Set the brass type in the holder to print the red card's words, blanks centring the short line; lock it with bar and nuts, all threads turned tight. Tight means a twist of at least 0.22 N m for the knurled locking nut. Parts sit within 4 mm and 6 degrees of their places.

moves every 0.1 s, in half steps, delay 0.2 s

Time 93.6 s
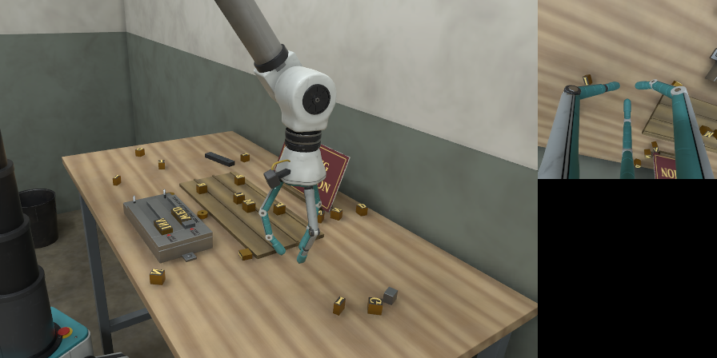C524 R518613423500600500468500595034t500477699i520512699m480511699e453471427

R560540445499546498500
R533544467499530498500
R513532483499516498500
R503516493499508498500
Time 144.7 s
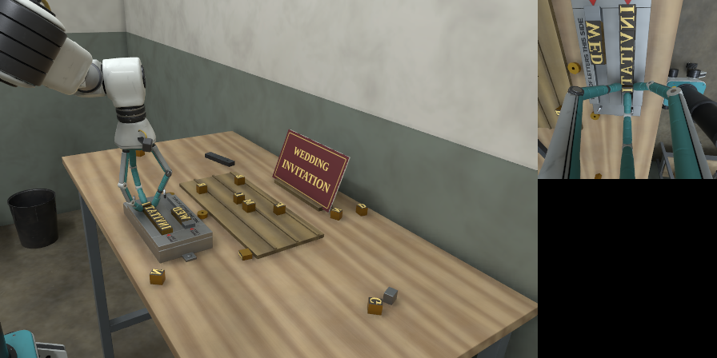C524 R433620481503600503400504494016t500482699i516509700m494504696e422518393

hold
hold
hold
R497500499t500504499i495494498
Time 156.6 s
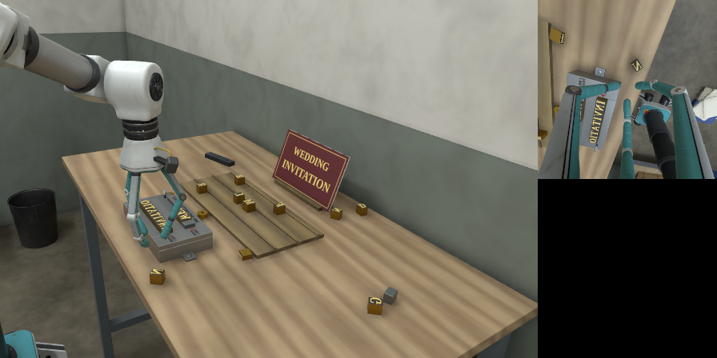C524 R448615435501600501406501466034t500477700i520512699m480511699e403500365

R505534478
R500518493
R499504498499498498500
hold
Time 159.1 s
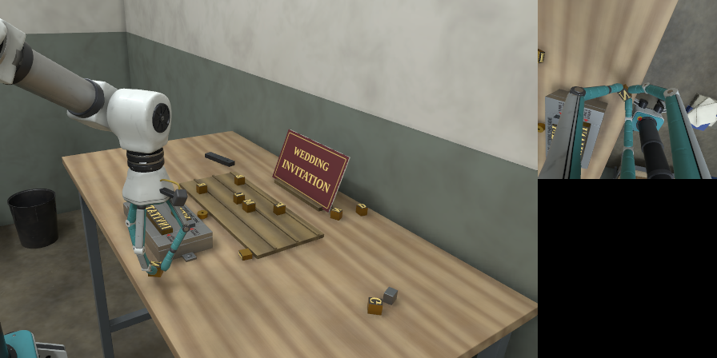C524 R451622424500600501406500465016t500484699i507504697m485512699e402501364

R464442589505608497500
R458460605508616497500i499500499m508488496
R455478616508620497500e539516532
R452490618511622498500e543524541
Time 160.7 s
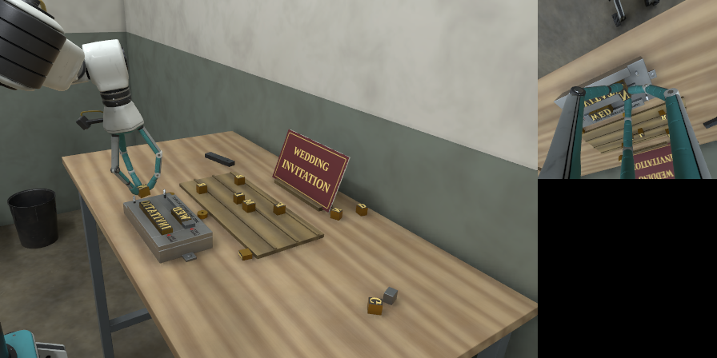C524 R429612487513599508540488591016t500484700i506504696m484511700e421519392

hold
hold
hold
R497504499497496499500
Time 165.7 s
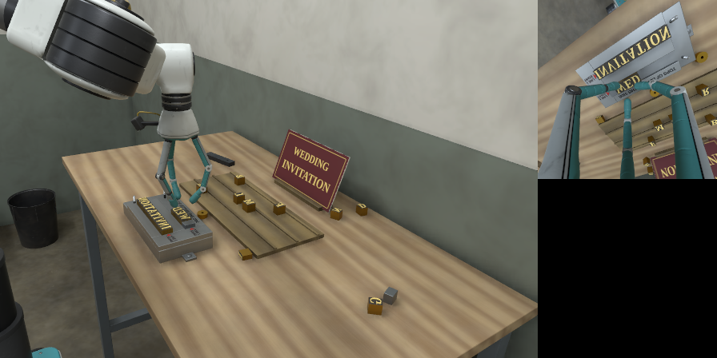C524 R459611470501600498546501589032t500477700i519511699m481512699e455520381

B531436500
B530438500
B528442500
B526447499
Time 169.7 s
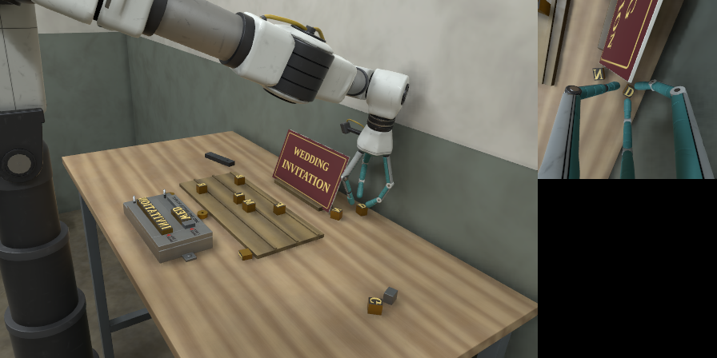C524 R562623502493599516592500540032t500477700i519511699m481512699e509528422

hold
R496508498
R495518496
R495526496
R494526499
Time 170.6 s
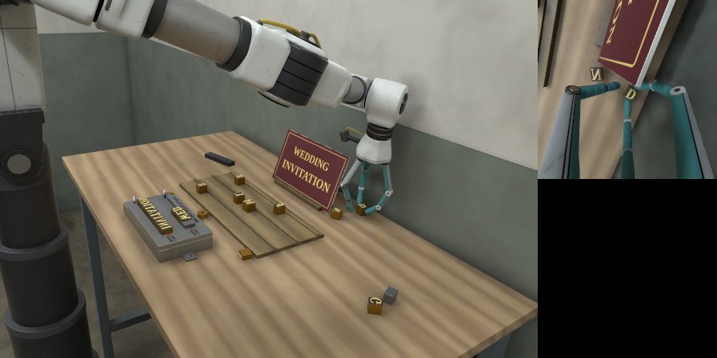C524 R562628502493599516592500540032t500477700i519511699m481512699e507530424

R496498498
Rt500503500i499499500m502498500
Rt500505500i497498500m504497500
Rt500505500
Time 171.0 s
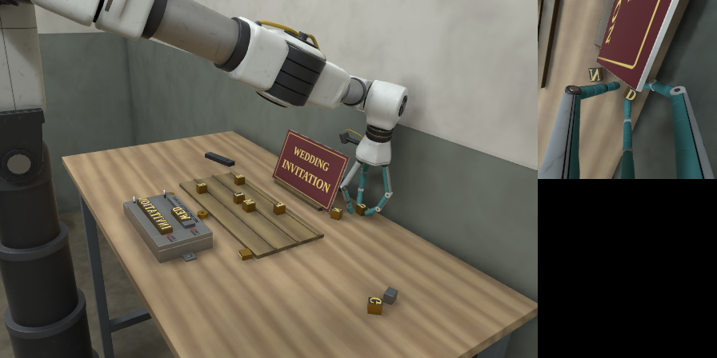C524 R562629502493599516592500540032t500477700i519511699m481512699e506531425

Rt500505500i501500500m504498500
Rt500505500i501501500m499501500
Rt500505500m499501500
Rt500505500
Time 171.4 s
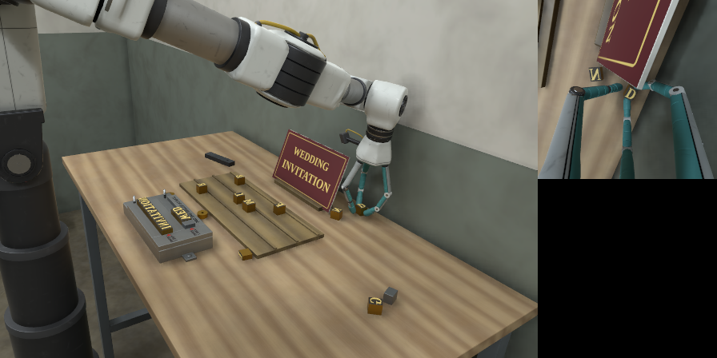C524 R562629502493599516592500540025t500484700i519510699m484509700e506531425

Rt500505500
Rt500503499i495497499m505497499
Rt500506498i489494497m511494497
Rt500501500i500501500m501500500
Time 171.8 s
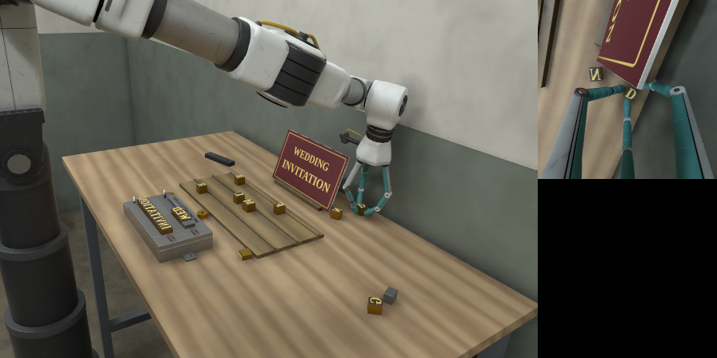C524 R562629502493599516592500540022t500490699i519511699m482510700e506531425

Rt500504499i496499499m504499499
Rt500507498i491496497m509496497
Ri490494497
R494494499i490494497m510495497
R491488489
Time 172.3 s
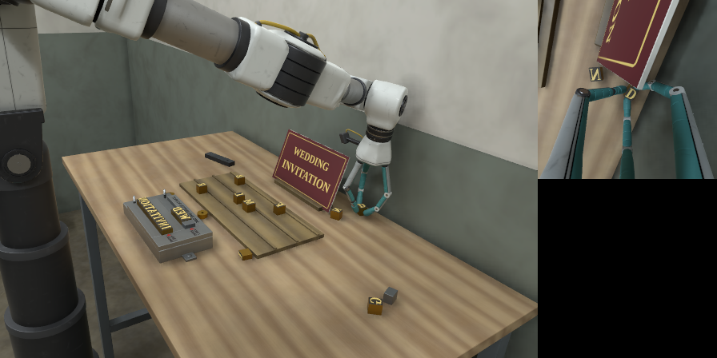C524 R562629502493599516592500540018t500493699i518510699m484509699e506531425

R485480476i490495497
R475480450i490496497
R466486427e539508375
R459492413e534508367
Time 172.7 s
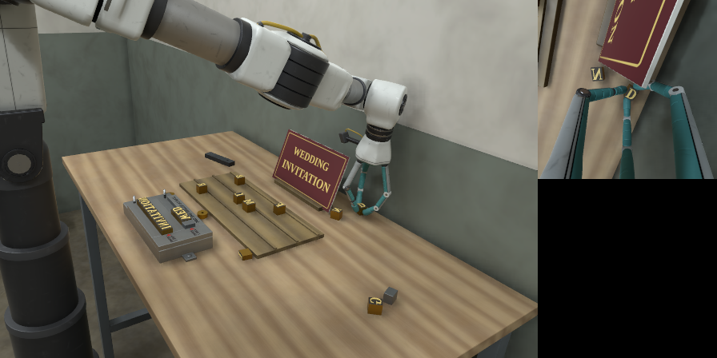C524 R561628501493599516592500540017t500493699i518509699m485508699e508531421

R457498414e524506381
R465504434
R475512457m510497497
R484512479
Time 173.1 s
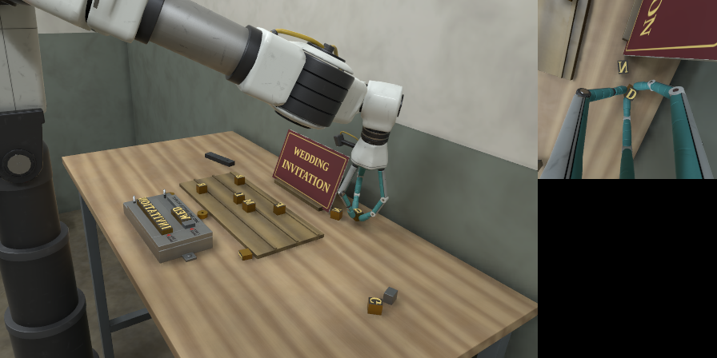C524 R556627488494599516592499539017t500493699i518510699m485508699e514532400

hold
hold
hold
hold
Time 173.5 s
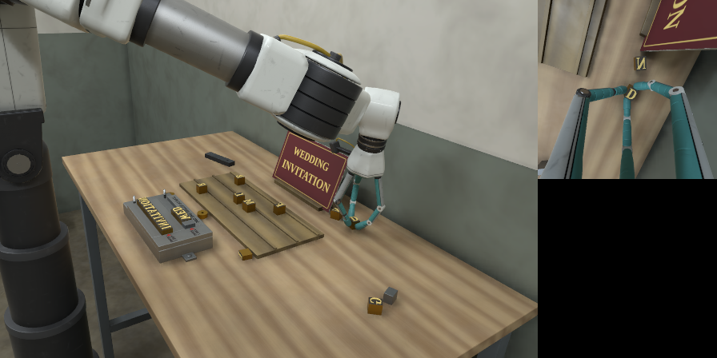C524 R553629483494599516592500540017t500493699i518510699m485508699e514533394

R497498499t500502499i495498498m505499498
R497500499t500499500i500500501m500500501
R497498499i501500500m499500500
Rt500498500i501501500m499501500
R497494499t500498500i501501499m498501499
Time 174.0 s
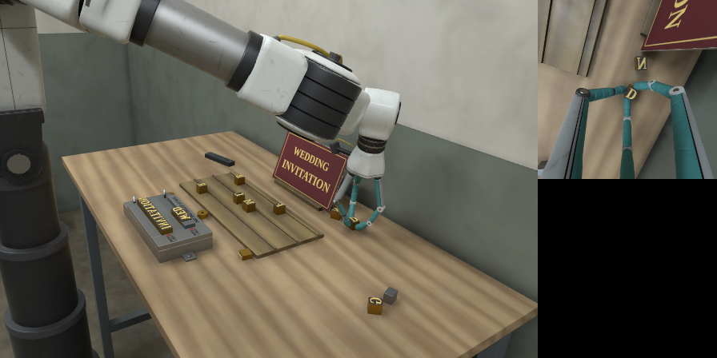C524 R553629483493599516592500540019t500492699i519510700m484509700e514533394

R497492499t500497500i502502500m498502500
R497486499t500489500i505503500m495503500
R497478499t500488500m497502500
R498464501t500491501i502501500m499501500
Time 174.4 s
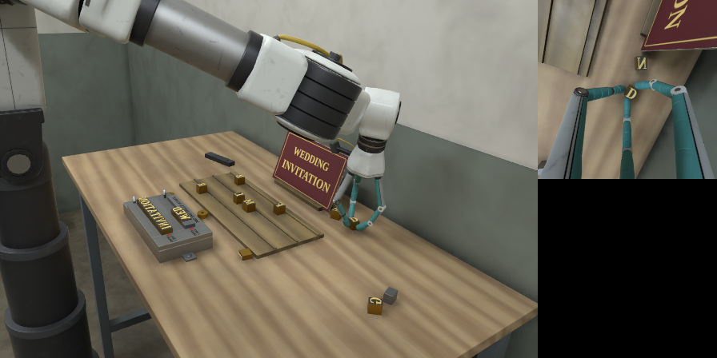C524 R553629483493599516592500540024t500489699i521512699m482510699e514533393

R498450501500496500500i499500500m501500500
R499444503500482496500i497499500
R499446503497464492500t500498500i498499500
R499448506494440487500i497498500
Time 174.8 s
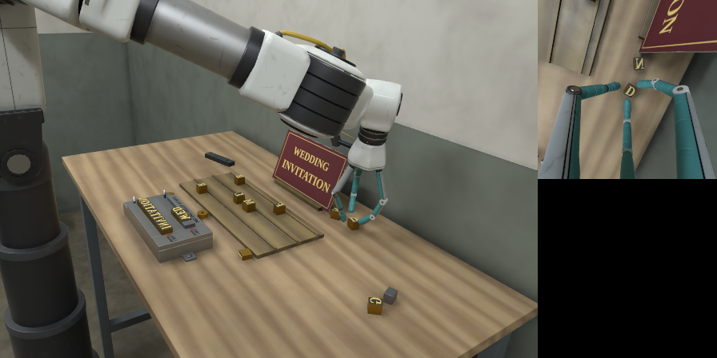C524 R553623483493599516591500540035t500478700i523513699m480511699e515532392

R503452508490418485500t500499500i498499500e513462527
R509468514489404483500e509466544
R514492515488396484500e503474557
R513516513487398487500
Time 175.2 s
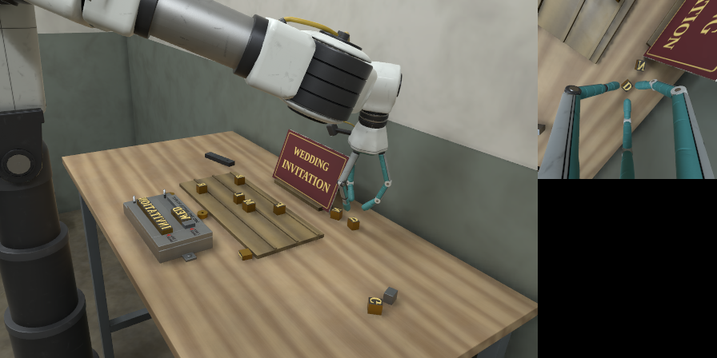C524 R554616483496599511573496568034t500476700i520512699m480511699e517527393

R508530509486406490500
R502536506489428493500
R499534503492452495500
R498524501496474498500
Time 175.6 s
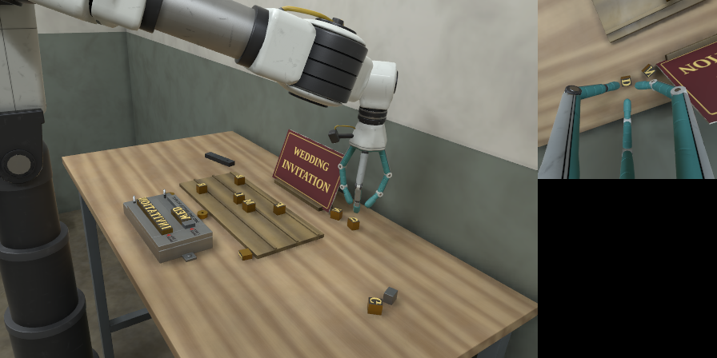C524 R557618484499600503527498596034t500477700i520512699m480511699e517524402

R497512499
hold
hold
hold
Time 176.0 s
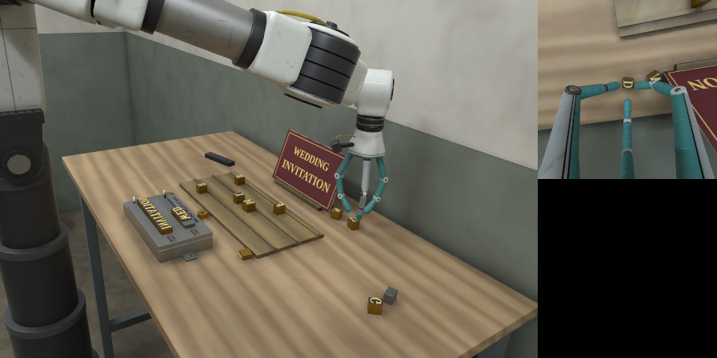C524 R557622485500600500511500599034t500477700i520512699m480511699e515526406

R498500501501504497500
R499504503501508497500
R499510503
R497516502500506500500
R497522502
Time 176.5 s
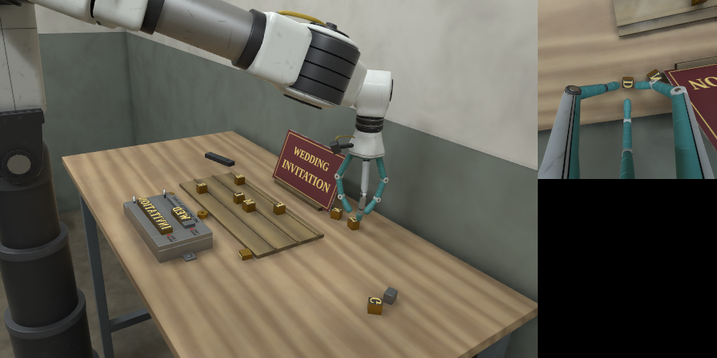C524 R557623485501600500513500599034t500477700i520512699m480511699e515526405

R496524500
R497520499
R497512499t500503500i498499500m502499500
R498506501t500509500i493496500m507496500
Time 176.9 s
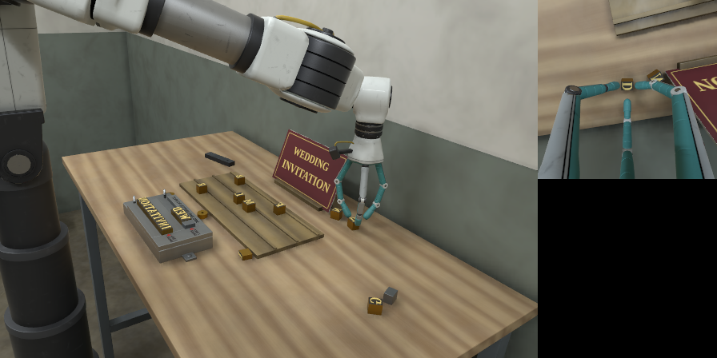C524 R557627485500600500515500599034t500477700i520512699m480511699e514528407

Rt500512500i490494500m510494500
Rt500502500i495497500m509495500
Rt500503498i496496498m501499499
Rt500507496i491492495m503498497
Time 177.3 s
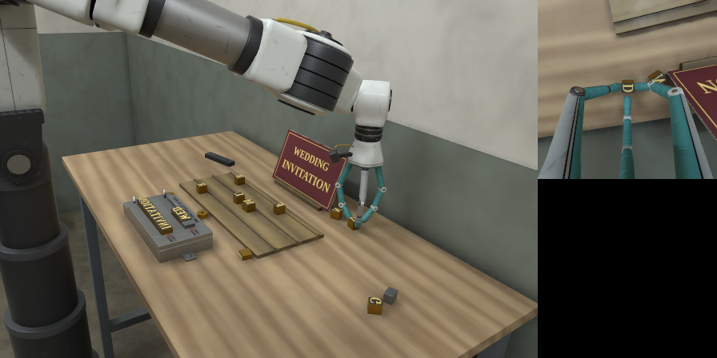C524 R557628485500600500515500599021t500483701i516511700m488507699e514529408

R497496499i492493496
R496476500t500510497i490491496m505497498
R493450500500498500500t500509498i492490497
R481420500501484497500i492489497e523460469
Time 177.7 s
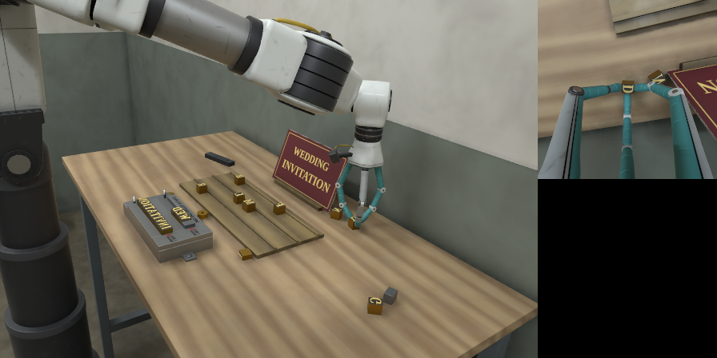C524 R557628485500600500515500599017t500483699i515512699m492505697e513529408

R460402500501466497500
R420408497501446494500
R376428496501434494500i492488496m501500500
R345458494501428494500
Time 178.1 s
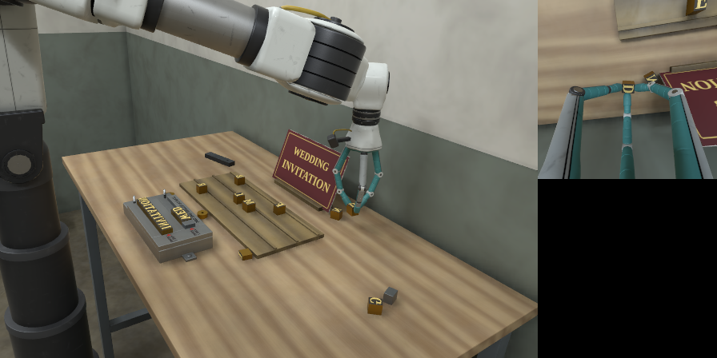C524 R554617485502600501505499600016t500483699i515512699m493504696e516524403

R330478494498426494500
R326492494498424494500e502500473
R325496497498424494500i493487496m501501500e500502488
R324498496498424494500e499502498
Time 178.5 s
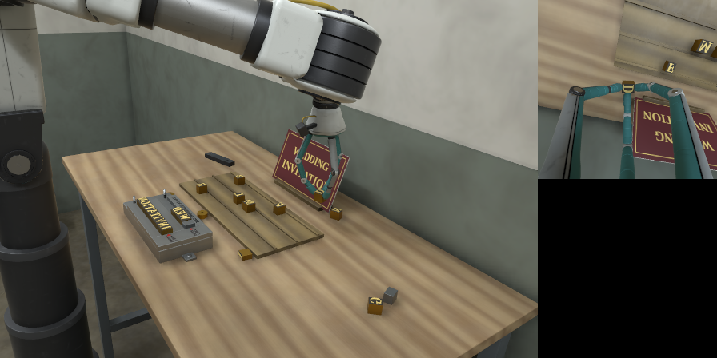C524 R532610484505600502467499594016t500483699i515511699m494504697e519521393

R324500496498424494500i492488496m501499500
R324500496496424493500
R324498496496424493500
R323498497495424492500
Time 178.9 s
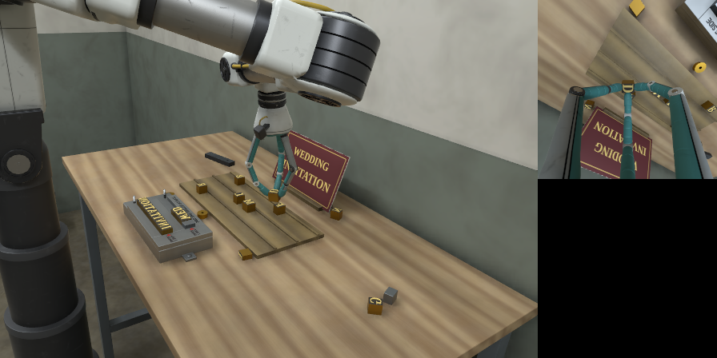C524 R504610484508600504431502572016t500483699i516511700m494504697e519522392

R324498496495424492500
R327500496495426492500i492488496m500501500e480510581
R333502495495428492500e472512591
R350506496495434492500m500499499
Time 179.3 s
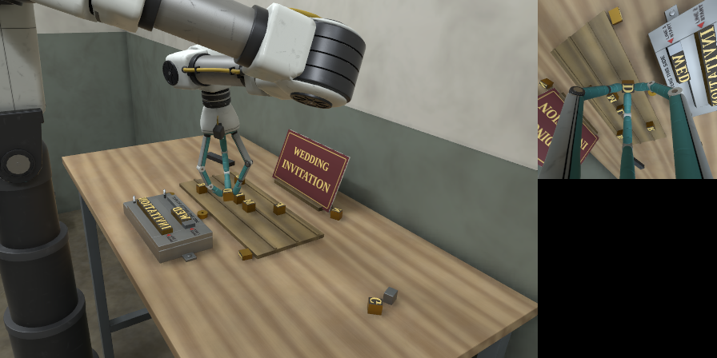C524 R477610483511599506408508538016t500483699i516511700m494504697e517524401

R369510495496444493500
R401518497497458495500
R430522497498472497500
R461520499
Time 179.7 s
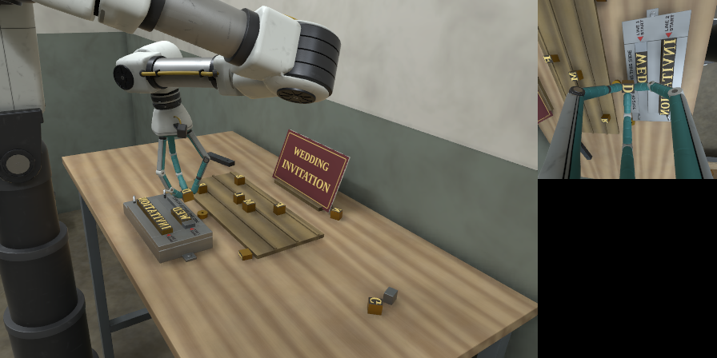C524 R454611483513599508401513503016t500483699i516511700m494503696e512527416

R481510500
hold
hold
hold
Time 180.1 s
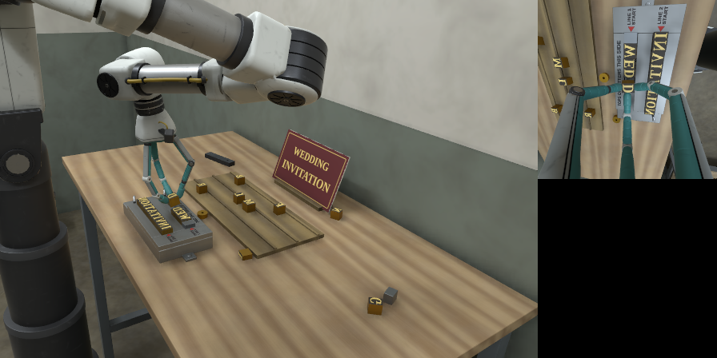C524 R447614483514599508401514494016t500483699i516511700m494503696e508530421

R500504500497502502500
R503508501495502503500
R503514501495502503500
R501516502497502502500
R498514501
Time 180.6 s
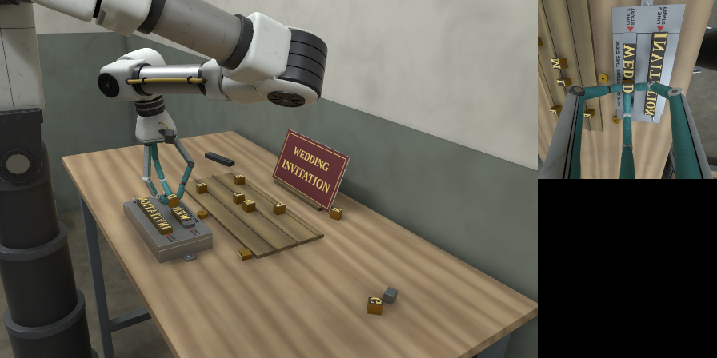C524 R448615482513599507401513494016t500483699i516511700m494503696e508530421

R497510499
R494506499
R492504498
R492504498
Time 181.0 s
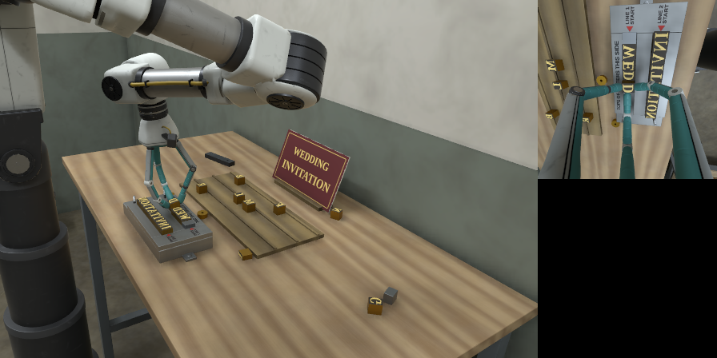C524 R448618482512599505401512495016t500483699i516511700m494503696e508531421

R496504500497500502500
R503508501491500513500
R508510505487500520500
R511510502486500523500
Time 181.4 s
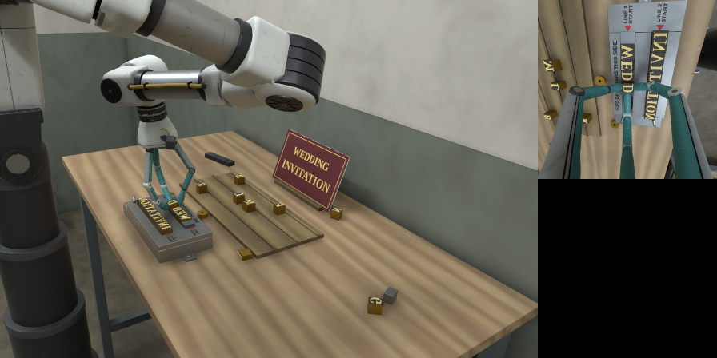C524 R447619482512599505401512495016t500483699i516510700m494503696e508531421

R508506502490500518500
R506502501493500511500
Rt500508498i491488496m500501500
hold
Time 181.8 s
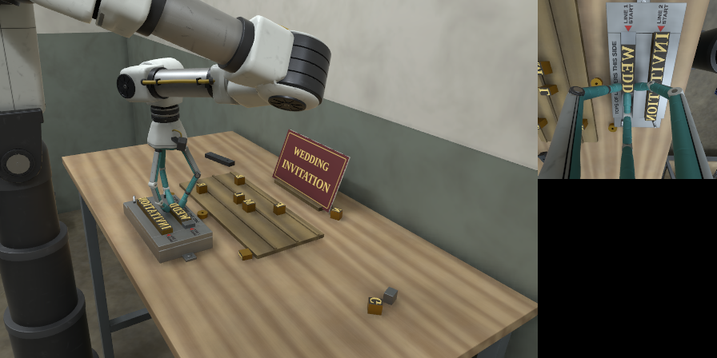C524 R448620482501600498400501494016t500483699i516510699m494503696e509531418

hold
hold
R497502499t500504499i495494498
Rt500499500i500499500
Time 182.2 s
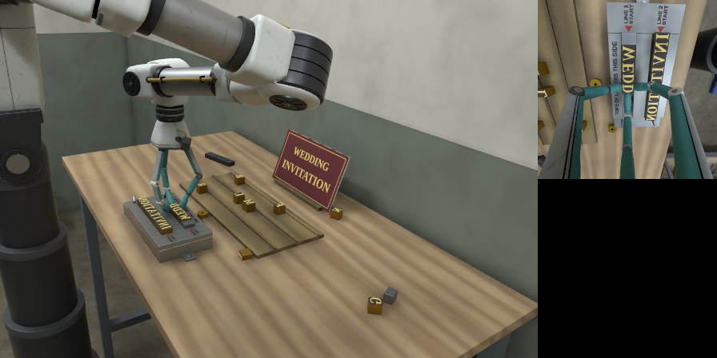C524 R449620482499600497400498494016t500483699i516511700m494504696e510530418

Ri501500500m499500500
R497500499t500498500i502500500m498501500
Rt500497500i502500500m497501500
R497496499t500496500i503501500m497502500
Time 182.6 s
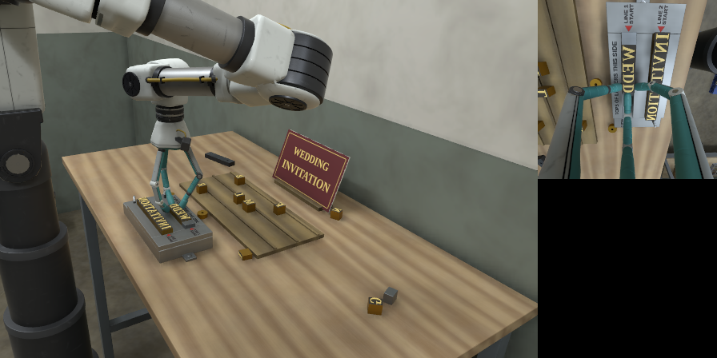C524 R449620482499600497400499494018t500482699i517512700m493504696e509530418

R497490499t500495500i503501499m497502500
R499482498
R511470491i500499500m495503502
R525464477500502500500m493504502
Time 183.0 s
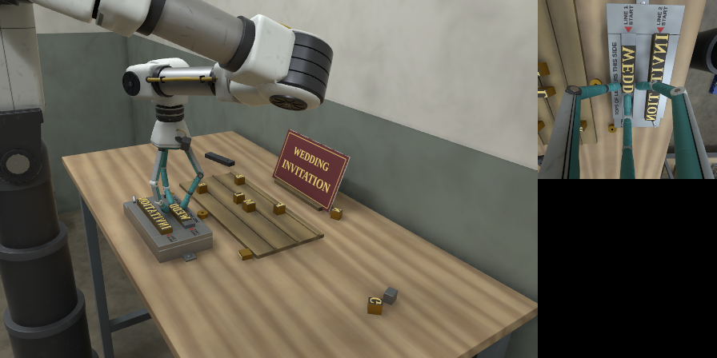C524 R449620482499600497400499494026t500478699i520513699m490506696e510530418

R554464454501516497500m493504502
R580472432501532497500i500499500m495503502
R604482410502550496500
R619490396502560496500m498501501
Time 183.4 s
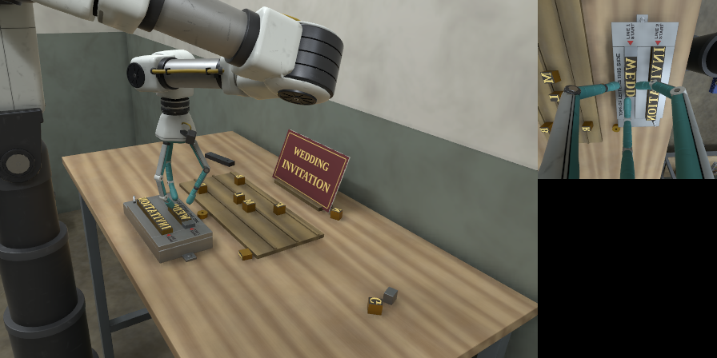C524 R454615478499600497400499498032t500477699i520512700m483510698e512527413

R626500389502566496500
R626508392502566496500e510476325
R611526406502562496500e497484350
R591540423503554498500
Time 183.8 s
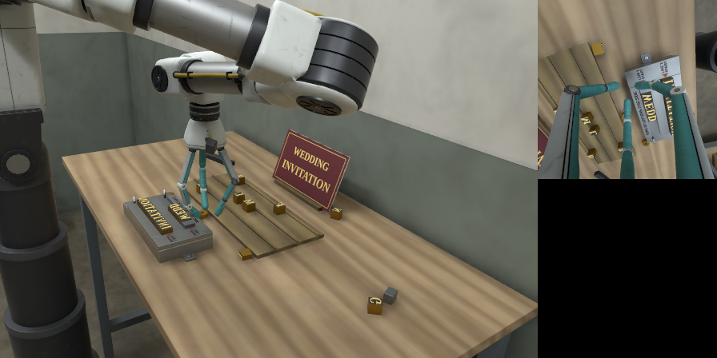C524 R473614462500600499405500530033t500477699i520512700m480512699e518524389

R559552448502540499500
R535554469501526497500
R513540487499514498500
hold
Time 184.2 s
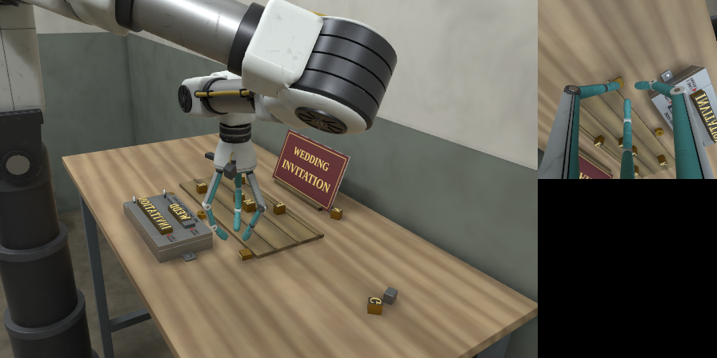C524 R487620450500600500417500556033t500477699i520512700m480512700e517522368

R500506500
hold
hold
R497510499502500499500
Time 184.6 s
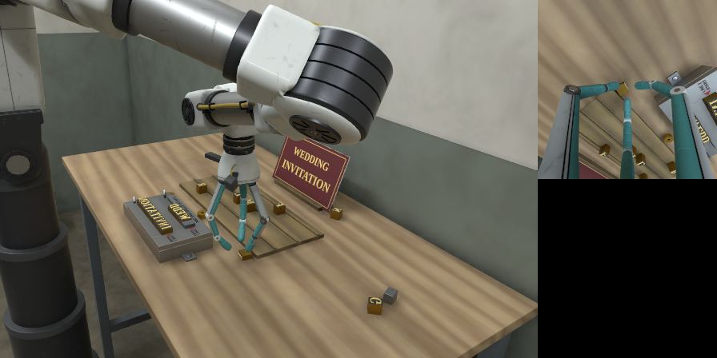C524 R489624449501600500419501559033t500477699i520512700m480512700e516525366

R499520498
R499530498
R499530498
R498526501
R498518501t500502500i498499500m502498500
